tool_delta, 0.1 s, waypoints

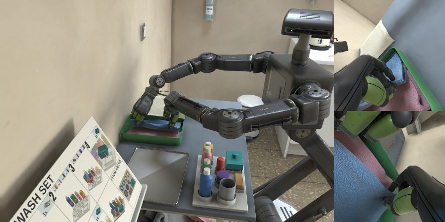R -135 760 1296, -45 89 9, -18 1 -98, 0, tips 16 38 123, 16 55 124, 6 45 63, -10 43 56, -22 42 51. L 29 759 1261, -19 98 5, -18 2 -98, 0, tips 17 -39 121, 23 -61 124, 5 -40 122, -10 -43 56, -22 -42 51. Base. Camera 818, 0 47 88, 100 -1 0

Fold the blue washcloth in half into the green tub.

R502512503500500500500t501514495i502489496m500500500r500500500l501499501 L502511504500500500501t499498499i500501500m499501499r500500500l500500500 B500500500
